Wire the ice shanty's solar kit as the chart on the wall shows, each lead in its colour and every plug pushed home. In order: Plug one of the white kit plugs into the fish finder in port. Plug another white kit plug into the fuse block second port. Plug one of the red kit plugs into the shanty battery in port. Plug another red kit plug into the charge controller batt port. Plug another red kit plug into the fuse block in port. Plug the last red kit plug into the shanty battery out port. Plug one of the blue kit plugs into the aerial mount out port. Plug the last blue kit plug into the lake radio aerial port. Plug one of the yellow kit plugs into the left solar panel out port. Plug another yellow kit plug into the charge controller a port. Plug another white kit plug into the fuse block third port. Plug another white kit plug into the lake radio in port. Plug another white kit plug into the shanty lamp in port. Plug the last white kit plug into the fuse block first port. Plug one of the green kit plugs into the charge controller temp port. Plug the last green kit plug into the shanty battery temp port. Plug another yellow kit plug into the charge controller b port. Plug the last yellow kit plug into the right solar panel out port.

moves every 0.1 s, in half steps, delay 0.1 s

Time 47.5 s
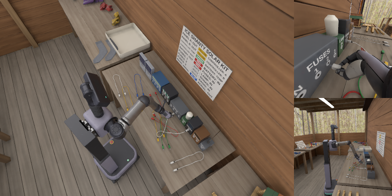C559 R563872427560572535550501413002t513529604i514549605m506538553r491536547e497777407

hold
R499498502500508500500
R499500502500518500500
R501500503500526500500
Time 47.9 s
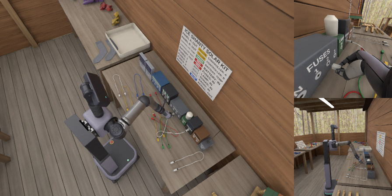C559 R563872427560572534549501413002t513529604i514549605m506538553r491537546e497778407

R501500503498528499500
R501498503
R503498504500512500500
R504498505500504500500
